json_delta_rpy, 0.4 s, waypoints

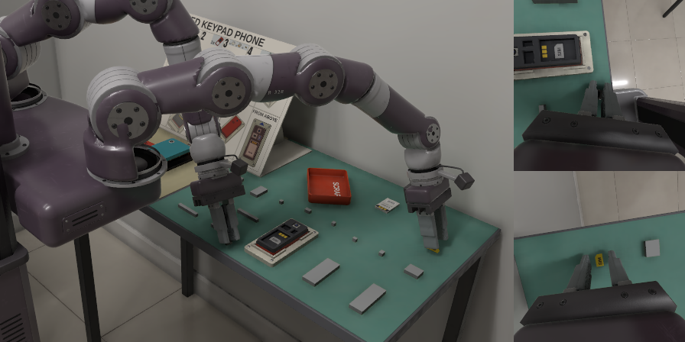R 548 -540 29, 0 -36 -93, -100 -3 1, 33. L 259 -236 20, -14 -50 -86, -96 27 0, 13. Base. Camera -434 -908 715, 66 57 -49, 68 -74 4

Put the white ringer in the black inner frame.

{"right": {"position": {"x": 0.1, "y": 0.0, "z": 0.0}}, "left": {"position": {"x": 0.5, "y": -0.8, "z": 5.6}, "rotation": {"roll": 0.2, "pitch": -0.1, "yaw": -0.1}, "grip": 0.13}}
